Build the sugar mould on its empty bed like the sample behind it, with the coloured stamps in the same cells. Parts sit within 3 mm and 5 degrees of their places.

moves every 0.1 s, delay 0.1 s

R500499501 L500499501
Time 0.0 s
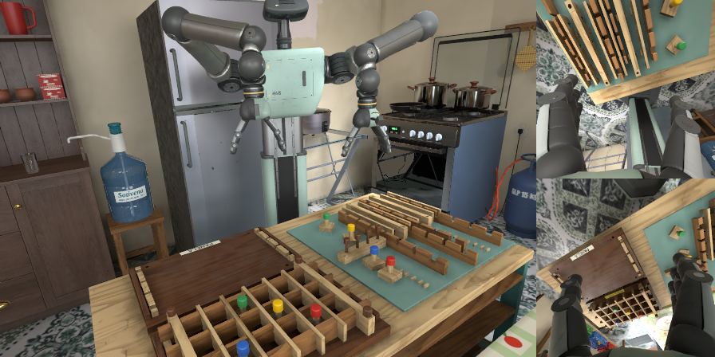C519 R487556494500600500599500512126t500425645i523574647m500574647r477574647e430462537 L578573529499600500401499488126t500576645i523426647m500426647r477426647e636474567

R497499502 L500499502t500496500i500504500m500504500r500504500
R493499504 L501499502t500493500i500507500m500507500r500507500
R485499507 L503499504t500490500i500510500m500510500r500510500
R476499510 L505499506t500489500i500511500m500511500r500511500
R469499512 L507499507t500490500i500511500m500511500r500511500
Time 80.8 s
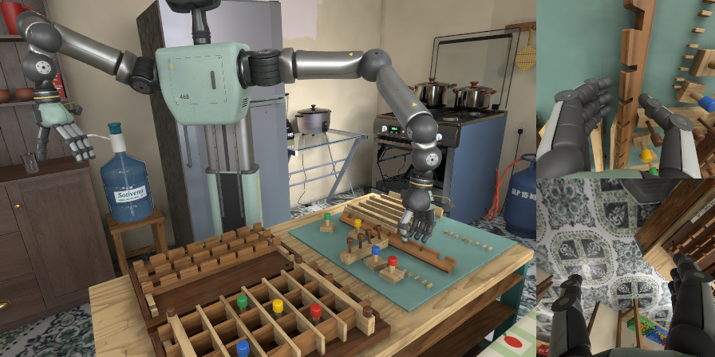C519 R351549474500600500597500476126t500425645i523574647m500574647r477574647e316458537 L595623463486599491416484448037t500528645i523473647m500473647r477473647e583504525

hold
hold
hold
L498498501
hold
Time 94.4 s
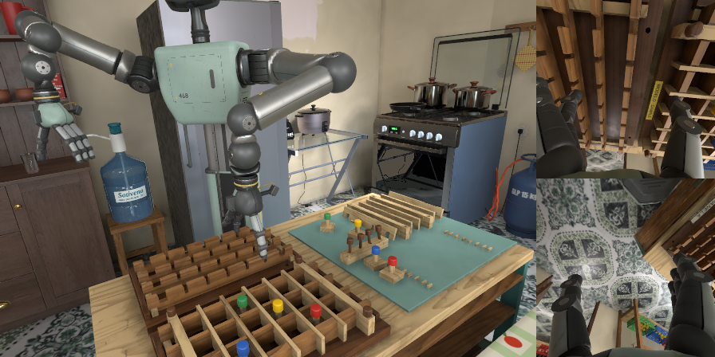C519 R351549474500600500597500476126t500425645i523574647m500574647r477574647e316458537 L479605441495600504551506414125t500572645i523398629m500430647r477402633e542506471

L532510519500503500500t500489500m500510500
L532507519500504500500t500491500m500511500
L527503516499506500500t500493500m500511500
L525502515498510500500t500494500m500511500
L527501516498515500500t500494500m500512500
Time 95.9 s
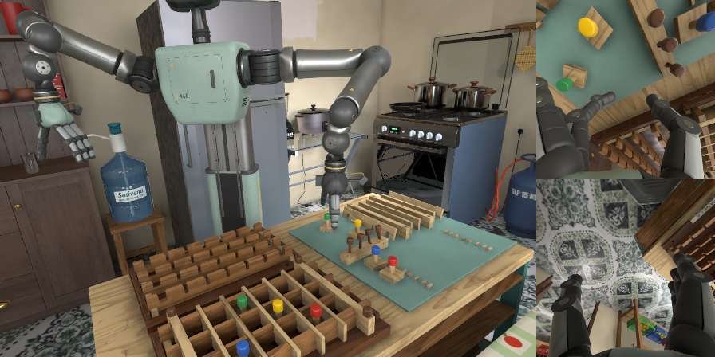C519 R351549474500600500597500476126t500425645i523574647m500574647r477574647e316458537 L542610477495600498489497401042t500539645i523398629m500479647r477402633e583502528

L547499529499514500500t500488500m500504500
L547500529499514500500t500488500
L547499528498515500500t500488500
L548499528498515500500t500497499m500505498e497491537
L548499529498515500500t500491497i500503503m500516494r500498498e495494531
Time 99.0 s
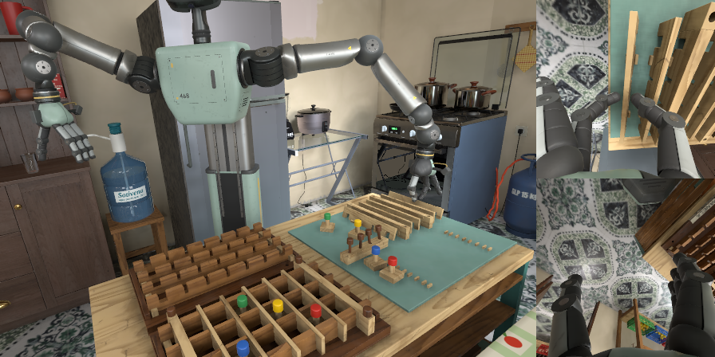C519 R351549474500600500597500476126t500425645i523574647m500574647r477574647e316458536 L628622531489599493415487448015t500517645i523401632m500485647r477400631e585491552

L498502503
L499501502
hold
hold
hold
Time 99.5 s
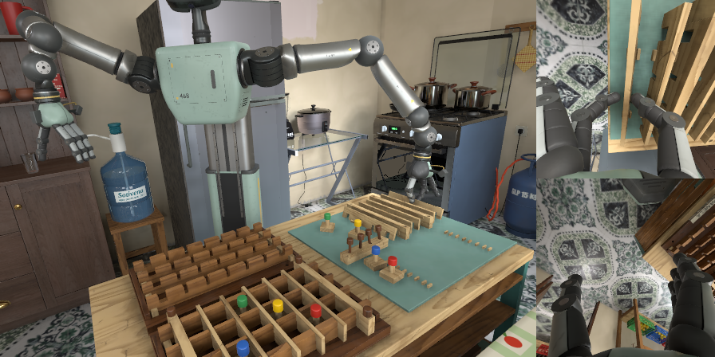C519 R351549474500600500597500476126t500425645i523574647m500574647r477574647e316458536 L627624533489599492415487449015t500517645i523401632m500485647r477400631e585492552

hold
hold
L499498501
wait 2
L499499501
hold
Lt500498500i500497497m500502500r500498498
Lt500495500m500505500
hold
Lt500495500m500505500
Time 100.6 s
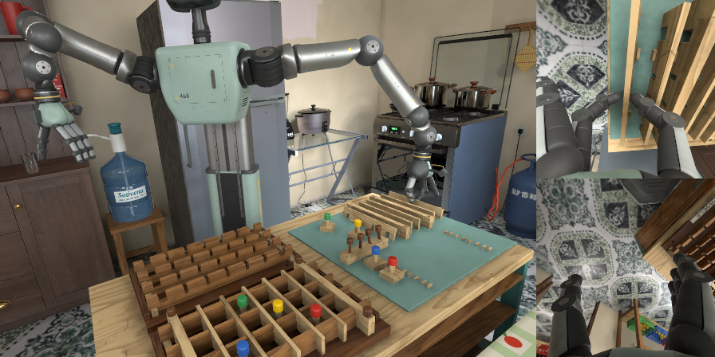C519 R351549474500600500597500476126t500425645i523574647m500574647r477574647e316458536 L627624533489599492415487449012t500516645i523401632m500486647r477400632e585492552

Lt500499500m500505500
Lt500501500m500505500
Lt500497499m500505498
Lt500490496i500499499m500513494r500500499
Lt500483493i500502502m500520489r500503502
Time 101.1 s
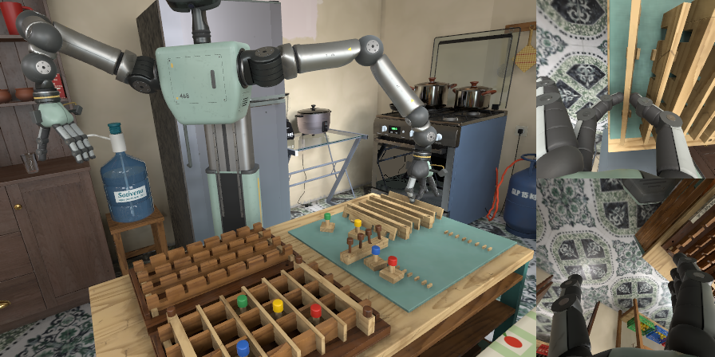C519 R351549474500600500597500476126t500425645i523574647m500574647r477574647e316458536 L627624533489599492415487449005t500514645i523401633m500491647r477400632e585492552

Lt500483492i500505504m500521488r500506504
L499498501t500483492i500506504m500522488r500505504
L500492502i500506504r500503502e499492497
L500483502i500505503r500501501e499486497
L498470502i500507504r500501501e496472497
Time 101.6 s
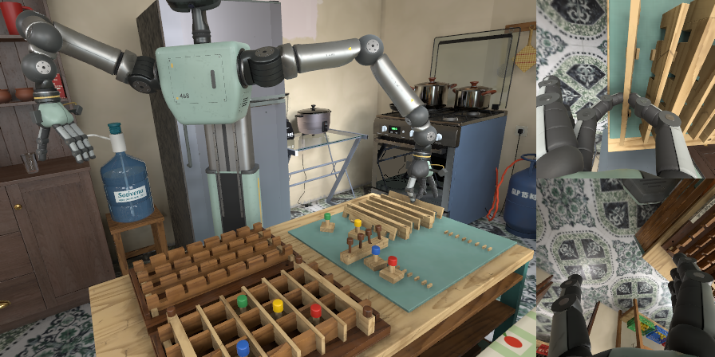C519 R351549474500600500597500476126t500425645i523574647m500574647r477574647e316458536 L627623533489599492415487448002t500511645i523408638m500492646r477409639e585490551

L495458500t500484493i500507504r500502501
L486455495i500507504r500502501
L475461489i500506503
L463475483501500500500
L454488479501500499500i500504502m500523488e491478506
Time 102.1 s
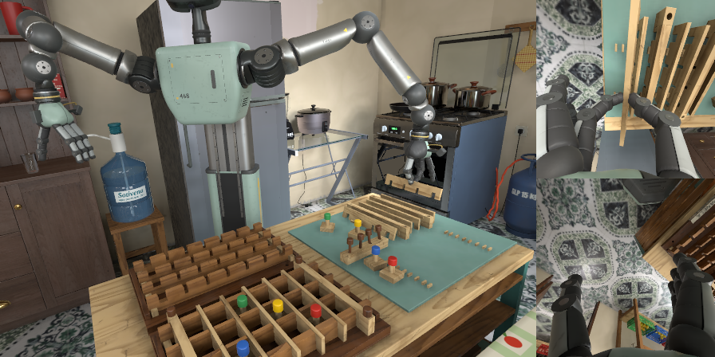C519 R351549474500600500597500476126t500425645i523574647m500574647r477574647e316458536 L621604531490599492415487448002t500511645i523417643m500492646r477415643e580471554

L451496477501500499500i500504502e494486505
L450498476501500499500e495489502
L449499477501500499500e497494498
L449500477e499497497
L449499477500500499500e501500494
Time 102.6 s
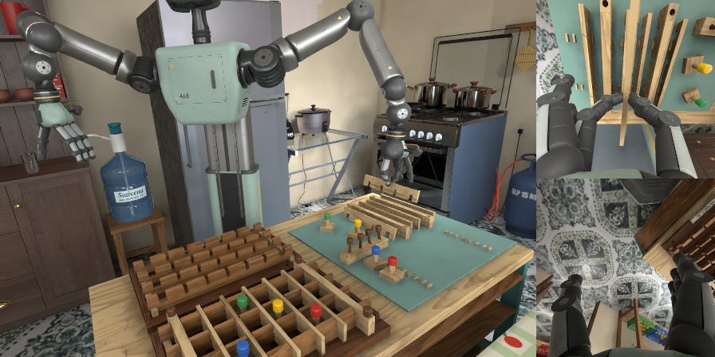C519 R351549474500600500597500476126t500425645i523574647m500574647r477574647e316458536 L595600518492600495415491448002t500511645i523422645m500492646r477416643e577463555

L450499477501500499500e503504492
L449500476501501499500
L450500476
L449499477501500499500
L450499477501500498500
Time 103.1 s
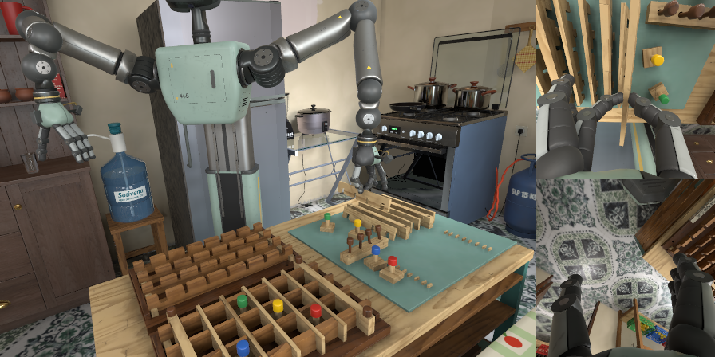C519 R351549474500600500597500476126t500425645i523574647m500574647r477574647e316458536 L568600505494600496414493449002t500511645i523422645m500492646r477416643e578465550

L449499476
L450499477500500499500
L448500477501500499500
L448500477501500499500
L449499477501500499500
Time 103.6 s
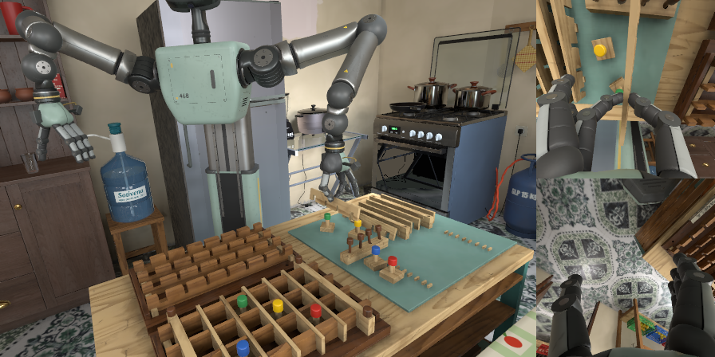C519 R351549474500600500597500476126t500425645i523574647m500574647r477574647e316458536 L540600492497600498414497449002t500511645i523422645m500492646r477416643e583481535

L451499478501500499500
L462499483
L473499488500500499500
L479499491500500498500
L479500492e486523474
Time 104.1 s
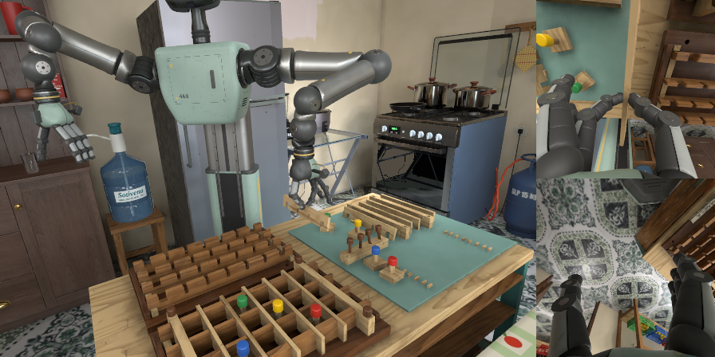C519 R351549473500600500597500476126t500425645i523574647m500574647r477574647e316458537 L519600481499600500414499449002t500511645i523422645m500492646r477416643e580506516

L478500492e485511472
L476499489e483503469
L475499488501500499500e480499465
L474499488e477499465
L470498486500500499500e473498463
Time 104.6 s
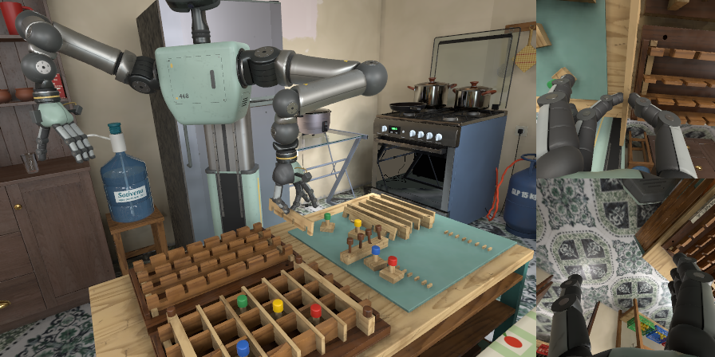C519 R351549474500600500597500476126t500425645i523574647m500574647r477574647e316458537 L506600475500600501414501449002t500511645i523422645m500492646r477416643e571512500

L460499483500500499500e462496455
L452499479501500499500e452491450
L448499476501500499500e447487452
L449498476501500499500e444482458
L450498477500500499500e441477463
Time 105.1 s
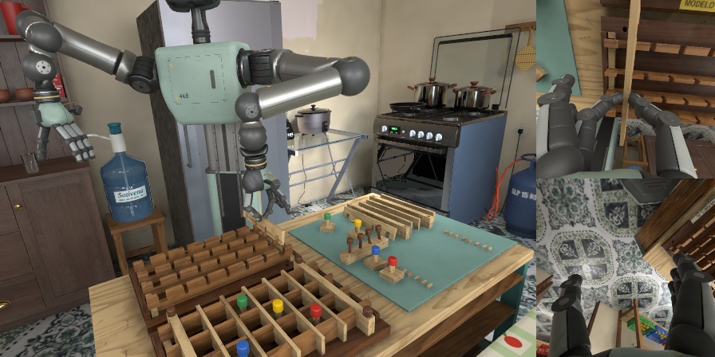C519 R351549474500600500597500476126t500425645i523574647m500574647r477574647e316458537 L484600465503600502414504449002t500511645i523422645m500492646r477416643e550508476

L451498477500500499500e440475469
Re501499497 L451498478500500499500e438474476
L450499477500500499500e435479482
L450499476500500499500e439491488
L451499476501501499500e442502493
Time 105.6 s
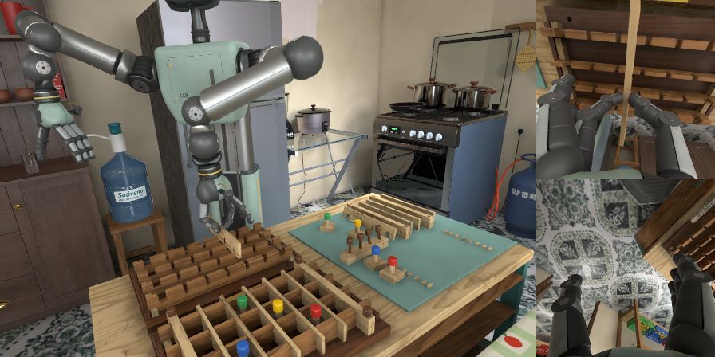C519 R351549474500600500597500476126t500425645i523574647m500574647r477574647e316458537 L457600452506600504414507449002t500511645i523422645m500492646r477416643e517495461

L452502477501501499500e441506497
L455506479501500499500e440502501
L462511482e447504504
L473512487e462508504
L487513494
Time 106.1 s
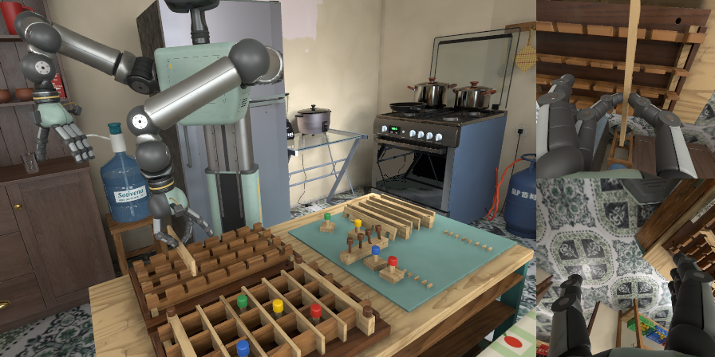C519 R350549474500600500597500476126t500425645i523574647m500574647r477574647e316458537 L432603439509599506414511450002t500511645i523422645m500492646r477416643e486496460

L497510498
L501505500
hold
L501499501499500500500
hold
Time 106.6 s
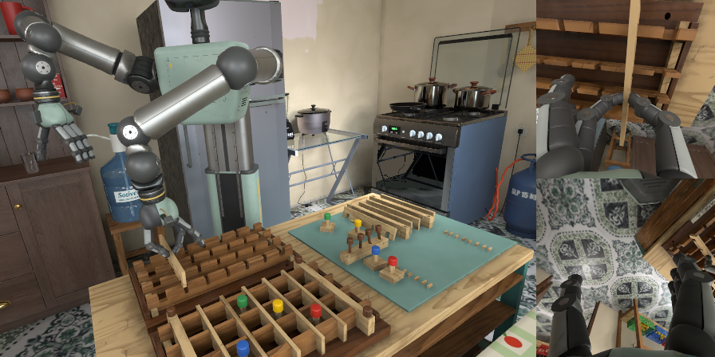C519 R351549474500600500597500476126t500425645i523574647m500574647r477574647e316458537 L428607437508599506414510450002t500511645i523422645m500492646r477416643e481499460

hold
hold
L502499501
L503499501
L504499501
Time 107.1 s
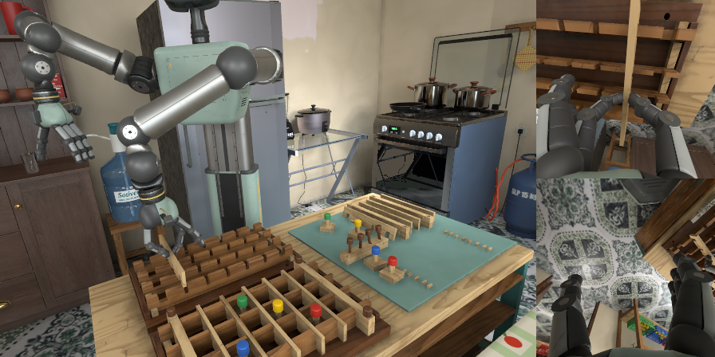C519 R350549474500600500597500476126t500425645i523574647m500574647r477574647e316458537 L428607437509599505414510449002t500511645i523422645m500492646r477416643e481499460

hold
hold
hold
L501501501
L502503501501500500500
L502504501
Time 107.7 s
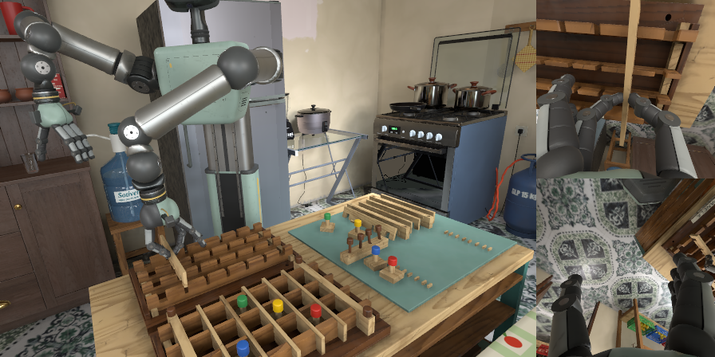C519 R350549474500600500597500476126t500425645i523574647m500574647r477574647e316458537 L428608437509599505414510449002t500511645i523422645m500492646r477416643e481499460

L502505501
L502505501
L502505501
L501504501
L501505501
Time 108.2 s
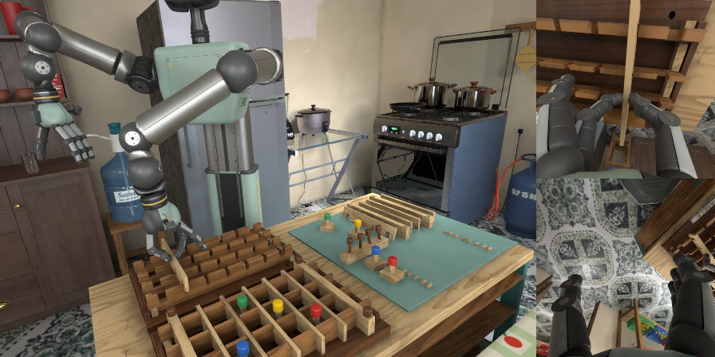C519 R350549474500600500597500476126t500425645i523574647m500574647r477574647e316458537 L429611437509599506414511450002t500511645i523422645m500492646r477416643e481501460

L502505501
L502505502
L501505501
L501505501500500500500
L501504501
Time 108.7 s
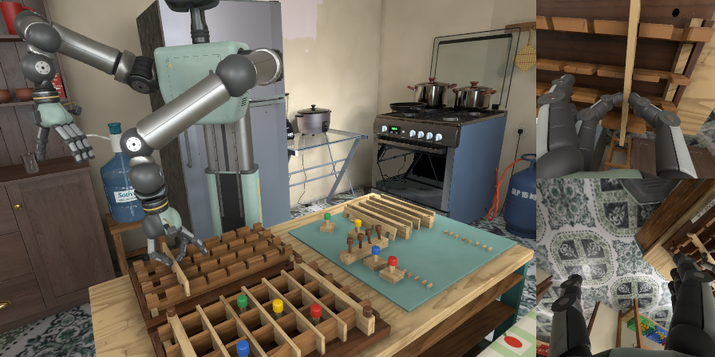C519 R350549474500600500597500476126t500425645i523574647m500574647r477574647e316458537 L429614437509599506414511450002t500511645i523422645m500492646r477416643e480503461

L501504501
L501504501
L501505501
L501505501
L501505501
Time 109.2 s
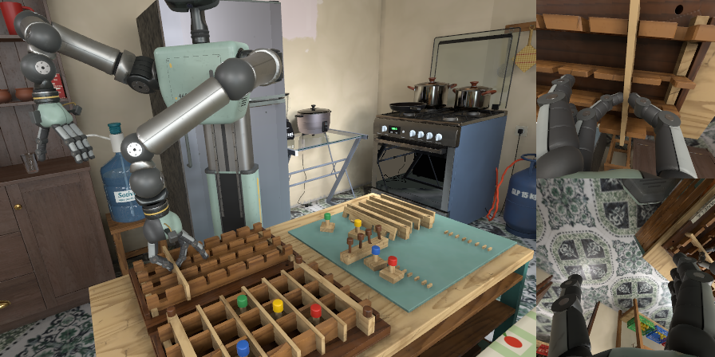C519 R350549474500600500597500476126t500425645i523574647m500574647r477574647e316458537 L429617437509599506414511450002t500511645i523422645m500492646r477416643e479505461

L502504501
L502504501
L502503501
L501502501
L501501501
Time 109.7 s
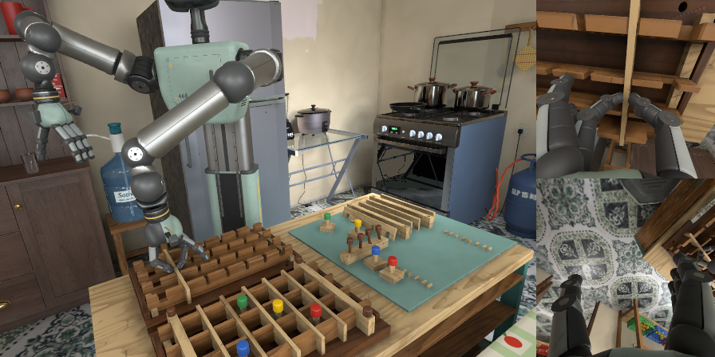C519 R350549474500600500597500476126t500425645i523574647m500574647r477574647e316458537 L429619437509599506414511449002t500511645i523421645m500492646r477416643e478507461

hold
Lt500485493i500501500m500522488
Lt500493497m500511495r500498499
L502500501t500501500i500500501m500501500r500499500
L502499501i500500501m500499500
L501498501t500501500
L501494501500500500500i500499499
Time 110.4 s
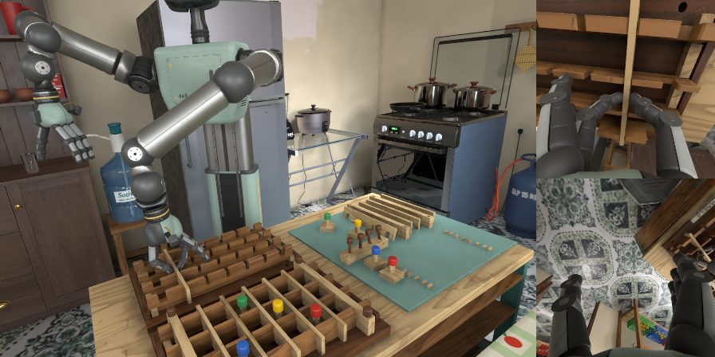C519 R350549474500600500597500476126t500425645i523574647m500574647r477574647e316458537 L429619437509599506414511449005t500513645i523420645m500490647r477416643e478507461

L502488501t500501500m500498500r500498499
L507482503t500505500i500494496m500495500r500495497
L515479506t500506499i500488493m500494499r500490493
L526483511i500484490m500496500r500489492
L539491516t500501500i500485490r500493495
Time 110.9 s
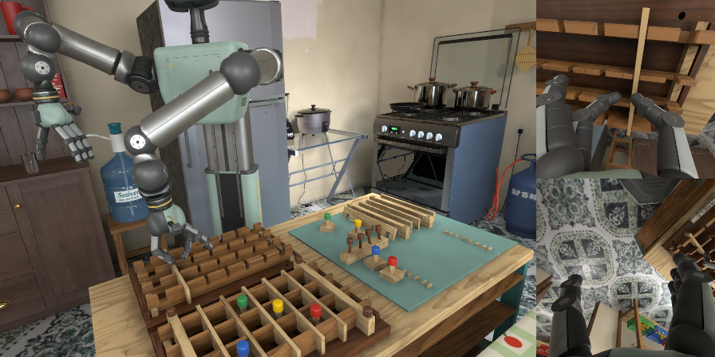C519 R350549474500600500597500476126t500425645i523574647m500574647r477574647e316458537 L433611439509599506414511450014t500517645i523413641m500485647r477410639e483502460

L547498520i500488491r500489491
L550500522500500501500r500492493
Re502500497 L551500522i500495496r500493494e548493503
L550499522
L550499523
